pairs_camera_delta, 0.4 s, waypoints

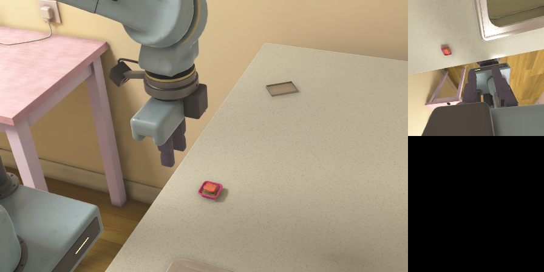R -37 11 710, 5 81 58, -39 55 -74, 26. Base. Camera 634, -5 -81 -59

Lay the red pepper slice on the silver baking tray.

position x=+39 y=-12 z=+158 rotation rx=+0.1 ry=-0.1 rz=-0.1
